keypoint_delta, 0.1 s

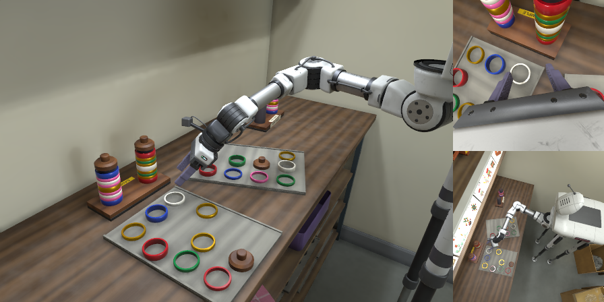R -117 509 809, -63 77 -4, -5 0 100, 69. Base. Camera 588, 1 47 88, 100 -3 0

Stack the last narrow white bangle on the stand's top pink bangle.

R485507472501500499500500499 B500500500
